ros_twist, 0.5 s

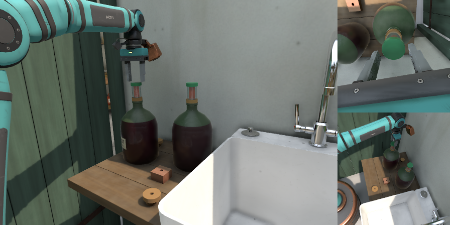R 745 65 361, 0 0 -100, 0 100 0, 56. Base. Camera -7 -453 446, 87 43 -25, 43 -90 -3

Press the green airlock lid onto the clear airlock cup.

twist: {linear: {x: -0.001, y: 0.000, z: -0.024}, angular: {x: 0.00, y: 0.00, z: 0.00}}
gripper: {position: 0.056}
cmd_vel: {linear: {x: 0.000, y: 0.000}, angular: {z: 0.000}}
